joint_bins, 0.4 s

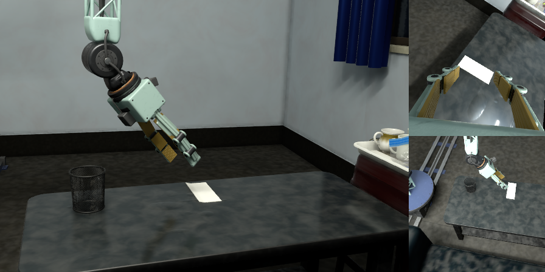R joints -1 74 108 -13 -40 -15, 896 60 118, 60 15 -79, 43 -89 16, 100. Torso joints 147. Camera 689 -1169 489, 21 95 -25, 98 -21 2

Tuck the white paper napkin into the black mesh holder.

120 141 114 147 123 171 145 128
